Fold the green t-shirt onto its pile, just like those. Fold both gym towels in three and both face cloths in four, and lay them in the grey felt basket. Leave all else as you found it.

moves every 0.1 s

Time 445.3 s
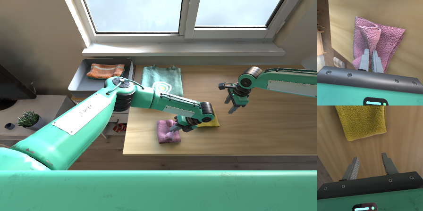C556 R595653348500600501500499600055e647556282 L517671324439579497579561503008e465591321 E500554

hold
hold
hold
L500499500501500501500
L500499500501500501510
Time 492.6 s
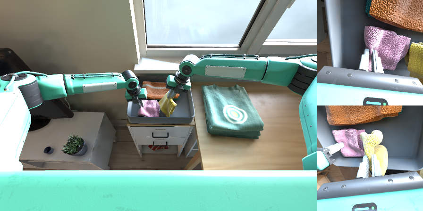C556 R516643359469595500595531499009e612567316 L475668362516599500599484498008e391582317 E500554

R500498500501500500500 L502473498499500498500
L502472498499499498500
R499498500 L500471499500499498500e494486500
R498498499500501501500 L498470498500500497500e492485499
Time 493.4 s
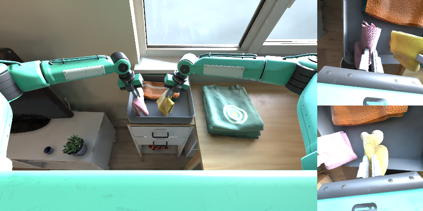C556 R513642360467594501594533499009e611567317 L473643361522597500597478499008e383571315 E500554

R489499500e492501504 L490476497500500498500
R487499500500500502500e490501505 L489478497500500498500
R483499499500500503500e489504505 L485480498500500498500
R480500499500500503500e486507506 L482482499500500498500
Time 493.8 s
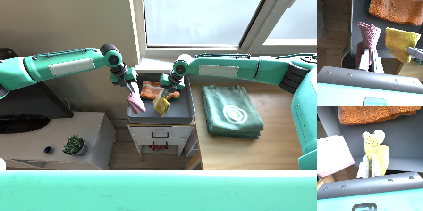C556 R506642360464593500593536498008e607568319 L467632361525597500597475499008e377567311 E500554

R478500499501500503500e486505506 L481484498
R478501499501500503500 L480486498500500498500
R481500499500500503500 L482489499
R485500499 L486492499
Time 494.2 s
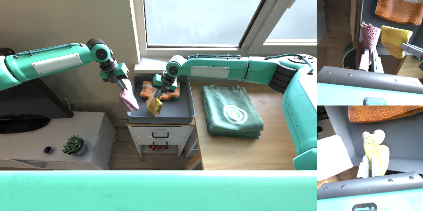C556 R497643360460592501592540499008e602570321 L459627361527596500596473499008e370564306 E500554

R490500500 L492495499
R494500499500500501500 L495496499500500499500
hold
hold
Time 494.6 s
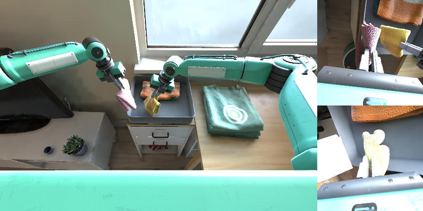C556 R494643360459591501591541499008e599571322 L457626361528596500596472499008e368564304 E500554

hold
hold
hold
hold
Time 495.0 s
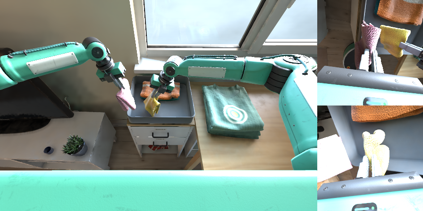C556 R494643360459591501591541499008e599571322 L457626361528596500596472499008e368564304 E500554

hold
hold
L502499499
hold
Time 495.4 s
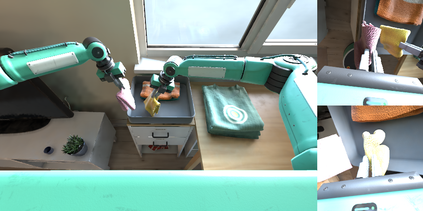C556 R494643360459591501591541499008e599571322 L457626361528596500596472499008e368564304 E500554

hold
hold
hold
hold
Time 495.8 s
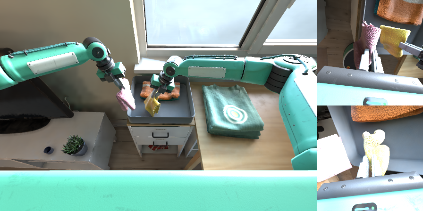C556 R494643360459591501591541499008e599571322 L457626361528596500596472499008e368564304 E500554

hold
hold
hold
hold
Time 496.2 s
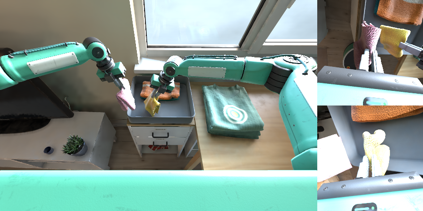C556 R494643360459591501591541499008e599571322 L457626361528596500596472499008e368564304 E500554

hold
hold
R501501499
R502503499
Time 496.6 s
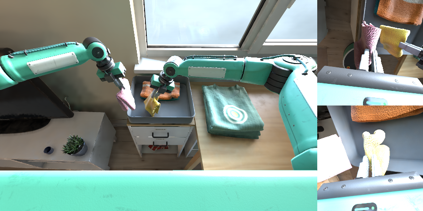C556 R495644360459591501591541499008e599571322 L457626361528596500596472499008e368564304 E500554

R504505499
R505508499500500501500
R506510499
R508510500501500501500
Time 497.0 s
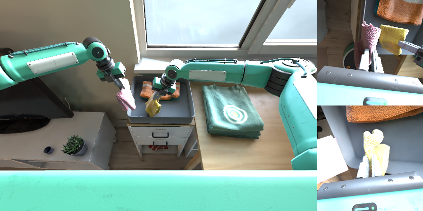C556 R497648360459591501591541499008e600574321 L457626361528596500596472499008e368564304 E500554

R509511500
R511512498500500501500
R512512498
R514511499500500500500e505504497
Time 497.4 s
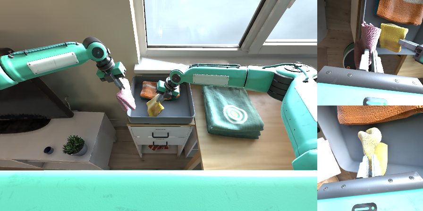C556 R502654360458591501591542499008e604577319 L457626361528596500596472499008e368564304 E500554

R515510499
R515509499500500499500
R516509498
R517509499500500499500
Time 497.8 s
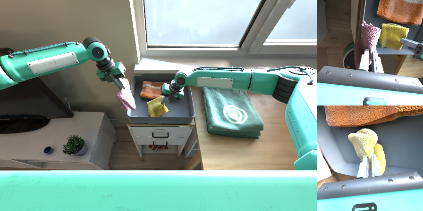C556 R508658360459591501591541499008e608578317 L457626361528596500596472499008e368564304 E500554

R517509499500500499500
R517508499500500498500
R517508499500500498500
R516509498500500497500
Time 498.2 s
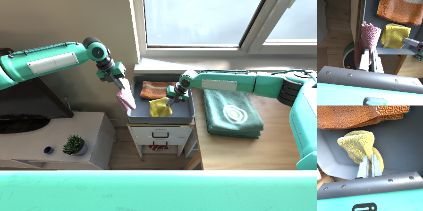C556 R515662360462592500592538499008e611579315 L457626361528596500596472499008e368564304 E500554

R516509498500500496500e501498500
R516508499500500496500
R516508499500500496500
R516509499500500496500
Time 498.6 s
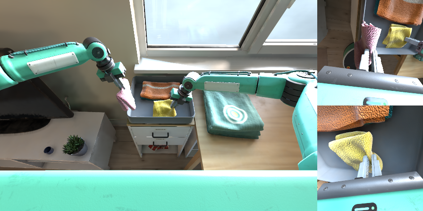C556 R523667360468595500595532499008e613578314 L457626361528596500596472499008e368564304 E500554

R516509499500500495500
R516508498501500495500
R515507499501500495500
R513506499500500496500
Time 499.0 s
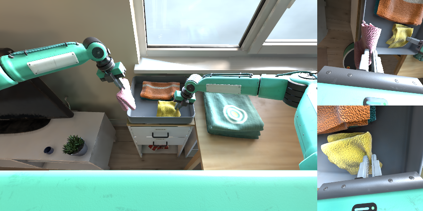C556 R529670359474597501597526499008e615579313 L457626361528596500596472499008e368564304 E500554

R511505499500500496500
R509504498500500497500
R506503498500500497500
R505502498
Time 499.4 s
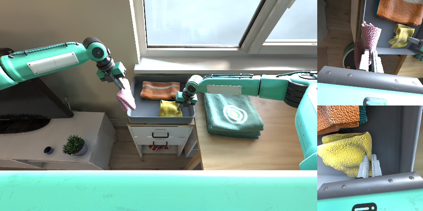C556 R533672359478598501598522499008e615579313 L457626361528596500596472499008e368564304 E500554

R503501499
hold
hold
R503499499500500498508
R505498499500500497518
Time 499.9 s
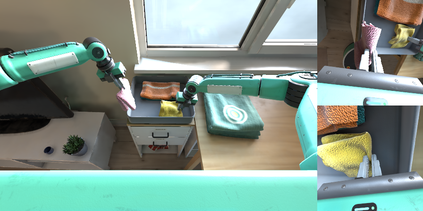C556 R533672359479598501598521499008e615578313 L457626361528596500596472499008e368564304 E500554

R505498499
R504497499500500499510
R505497499e500496501
R505498499
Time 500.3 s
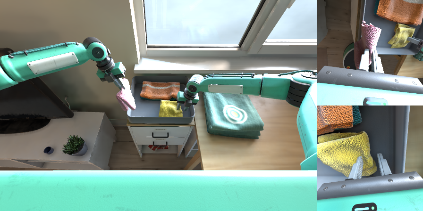C556 R536672359482598500598518499036e616577312 L457626361528596500596472499008e368564304 E500554

R504498500
R502498499
R502494499
R502489499500500500503
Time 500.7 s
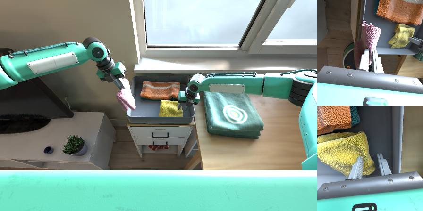C556 R537671359482598500598518499036e617576312 L457626361528596500596472499008e368564304 E500554

R503481499500500499500
R502475499500500498505
R501472499
R501471499500500500506e504485500
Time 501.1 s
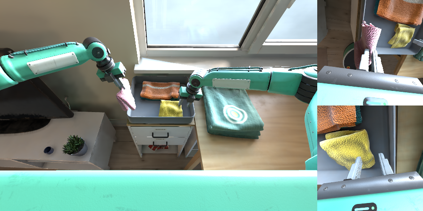C556 R538662359483599500599517499041e619571312 L457626361528596500596472499008e368564304 E500554

R501471500e503486500
R501473500500500500503e502488500
R500479501e500491501 L500499499
R500486500e498494502 L500499499
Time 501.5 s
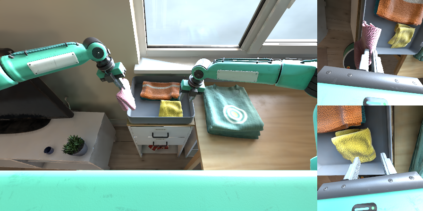C556 R538651360483599501599517498050e621565311 L457626361528596500596472499008e368564304 E500554

R500493499
hold
hold
hold
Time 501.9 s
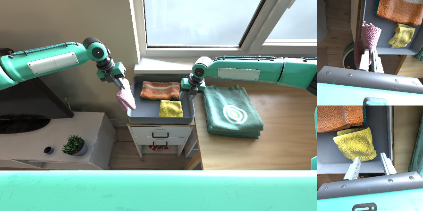C556 R538648360483599500599517498050e621564311 L457626361528596500596472499008e368564304 E500554

hold
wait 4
R501499499500499500500 L503499499500500499500
R502498499 L506499499
R505497499500499500500 L511499499500500498500
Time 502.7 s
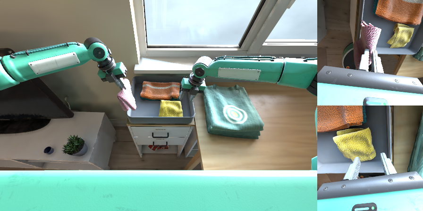C556 R539648360483599500599517500050e621564311 L459626361529596499596471499008e369564305 E500554

R507497498501497500503 L516499499500500497500
R509496498501496500500 L522500499500500496500e511501510
R511495498501496500500 L527501499500500495500e514503512
R512494498501495500500 L530501499500500494500
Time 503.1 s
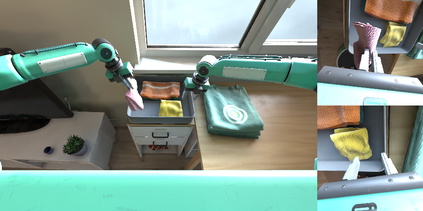C556 R543646359483599501598517506053e624563309 L469627361534594499594466499008e373565308 E500554

R513494498501494500500 L531501498500501494500
R513494498500494500500 L531501498501501494500
R512494498500495500503 L531502499501500494500
R512495498501495500500 L532502499500500494500
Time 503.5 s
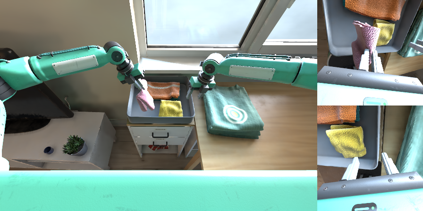C556 R548644359483599500597517514056e628562305 L483628361542591499591458498008e379569313 E500554

R513495498501495500500 L533502499500500493500
R513494498501495500500 L534502499500500492500e518509510
R512494497501494500500 L534503498500500492500
R513494498501494500500 L530505498500500493500
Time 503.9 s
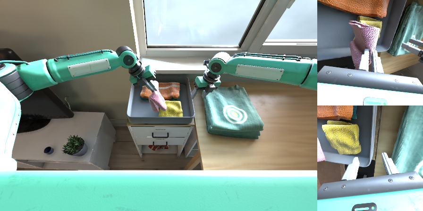C556 R554642358483599500596517523056e632561302 L498630360551586498586449499008e387573317 E500554

R512494498501495500503 L526507499500500493500
R511494498501495500500 L521510499501500493500
R511495498501495500500 L515515499501499493500
R508495498501496500500 L511517499500500494500
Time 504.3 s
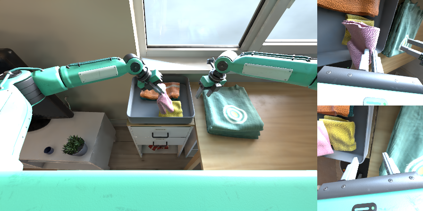C556 R559640358483598500594517530059e635560298 L506635360558581499581442499008e392580318 E500554

R506496498501497500500 L507516499500500496500
R504497499500498500500 L503512499500500497500
R503498499e499498501 L502507499
Re498498502
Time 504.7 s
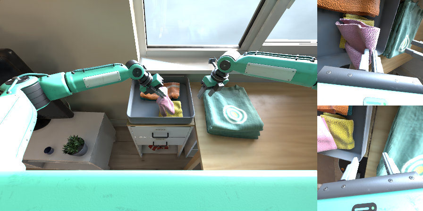C556 R561640358482598500593517533059e637560297 L508641360561579499579438499008e393586317 E500554

hold
hold
hold
L499499499
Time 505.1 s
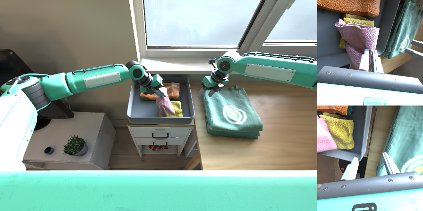C556 R561640358483598500593517533059e637561297 L508642360561579499579439499008e393586317 E500554

hold
R499498499 L498499499
R498498499
hold
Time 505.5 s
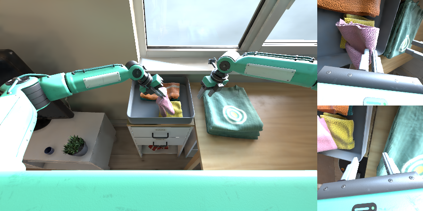C556 R561640358482598500593517533059e637561297 L508642360561579499579439499008e393586317 E500554

L499499498
hold
hold
hold
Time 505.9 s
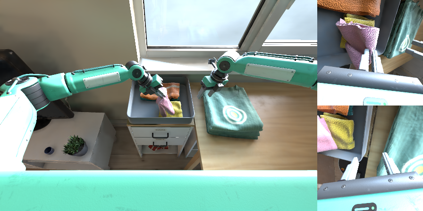C556 R561640358483598500593517533059e636561297 L508642360561579499579439499008e393586317 E500554

hold
hold
hold
L498499499
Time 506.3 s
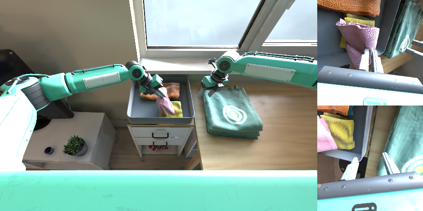C556 R561640358483598500593517533059e636561297 L508642360561579499579439499008e393586317 E500554

L497500499
L495502499
L492504499
L490505500500499499500
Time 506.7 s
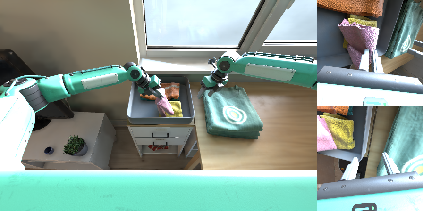C556 R561640358482598500593517533059e636561297 L505644360561579499579439499008e391586316 E500554

L488506499
L486508499
L484510499500500501500
L484512499500500502500
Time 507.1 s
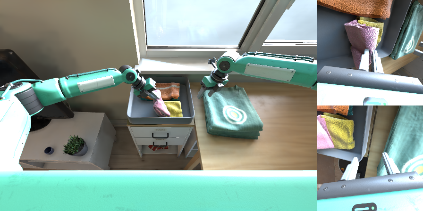C556 R561640358483598500593517533059e637561297 L500647360561579499579439499008e388588313 E500554

L484513499500500503500
L484513499500500503500
L484512499501500503500
L484513499501500504500
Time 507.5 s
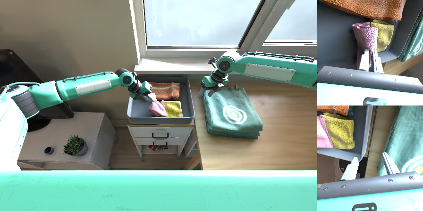C556 R561640358483598500593517533059e637561297 L493653360557582499582443499008e385589311 E500554

L484513498500500505500e498497500
L484514498500500506500
R500499499 L485513500500500507500
L485514499500500507500
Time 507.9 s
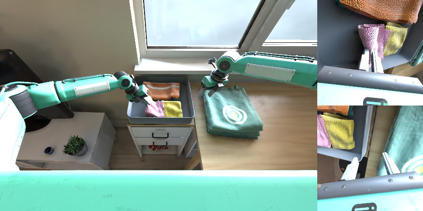C556 R561640358483598500593517533059e637560297 L485661360549587499587451499008e384588311 E500554

L486514499500500507500
L485514499500500508500
L485513499500500510500
L485513499501499511500
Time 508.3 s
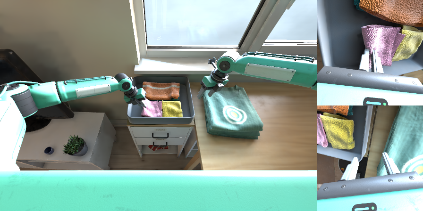C556 R561640358483598500593517533059e637560297 L479667360537593499593463499007e384587311 E500554

L486513498501500511500
L488512498500500510500
L490510499500500509500
L492508499500500508500
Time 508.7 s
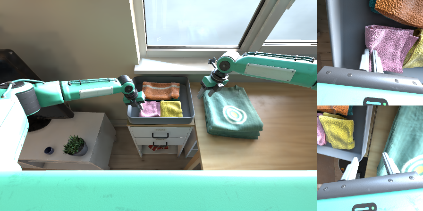C556 R561640358483598500593517533059e637560297 L474673360523597500597477499007e387587313 E500554

L493505499500500506500
L495503499500500504500
L497502498500500503500e505497504
hold
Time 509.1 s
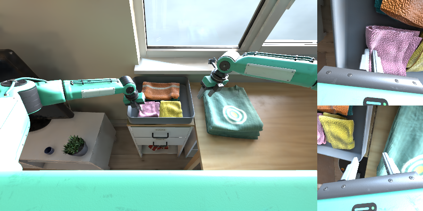C556 R561640358483598500593517533059e637561297 L472674360518598500598482499007e388586314 E500554

L499500499
hold
hold
L498500499500500501510
L496499499500500502517
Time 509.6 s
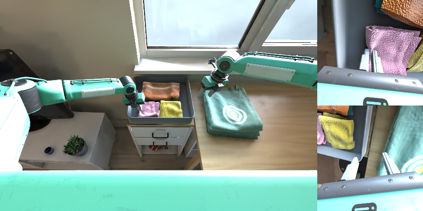C556 R561640358483598500593517533059e637561297 L472674360517598500598483499007e388586314 E500554

L495499499500500503500
L495499499501500503509
L495499499501500503500
L495499499500500502500
